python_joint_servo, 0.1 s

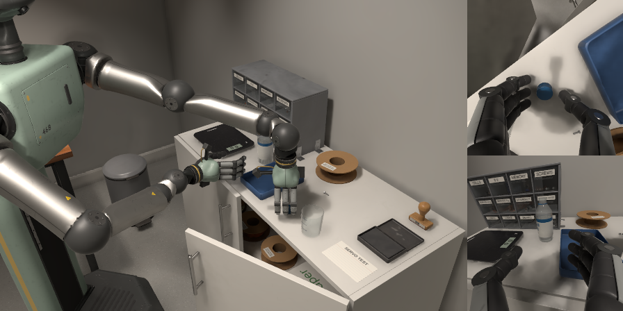R joints 57 12 -102 90 23 -20 149, 553 250 884, 54 83 -14, 84 -55 -1, 76, tips 0 -48 145, 23 46 146, 0 46 146, -23 46 146. L joints 72 -5 -7 14 -33 -83 -43, 751 120 831, 2 1 -100, -11 99 0, 45, tips 0 32 145, 23 -31 147, 0 -31 147, -23 -31 147. Torso joints 694. Camera 864 -848 1621, -23 81 -53, 97 24 -5
right.servo_j([0.990, 0.213, -1.781, 1.563, 0.405, -0.340, 2.595])
right.gripper.move(0.076)
right.move_thumb(0.000, -0.048, 0.145)
right.move_index(0.023, 0.046, 0.146)
right.move_middle(0.000, 0.046, 0.146)
right.move_ring(-0.023, 0.046, 0.146)
left.servo_j([1.250, -0.095, -0.114, 0.239, -0.584, -1.446, -0.755])
left.gripper.move(0.045)
left.move_thumb(0.000, 0.032, 0.145)
left.move_index(0.023, -0.031, 0.147)
left.move_middle(0.000, -0.031, 0.147)
left.move_ring(-0.023, -0.031, 0.147)
torso.move(0.694)

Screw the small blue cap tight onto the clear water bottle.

right.servo_j([0.982, 0.081, -1.711, 1.382, 0.322, -0.307, 2.622])
right.gripper.move(0.077)
left.servo_j([1.226, -0.099, -0.117, 0.257, -0.525, -1.440, -0.808])
left.gripper.move(0.046)
